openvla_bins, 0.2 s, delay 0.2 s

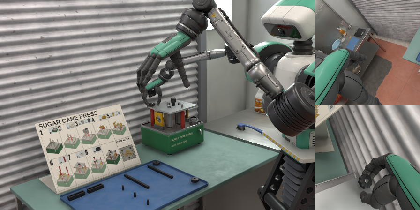R -23 -7 1968, 5 96 27, -99 0 16, 33, tips 10 23 124, 25 72 125, 5 71 125, -10 41 57, -22 41 52. L 18 -52 987, 4 96 27, 98 -9 17, 96, tips 15 12 123, 21 -106 124, 4 -106 125, -13 -107 122, -28 -104 102. Base. Camera 739, -4 -96 -26

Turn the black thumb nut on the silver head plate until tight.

127 127 128 128 83 117 73 129 129 127 128 128 128 128 128 128 128 128 128 128 128 128 128 128 128 128 128 128 255 128 128 128 128 128 128 128 128 128 128 128 128 128 128 128 128 128 128
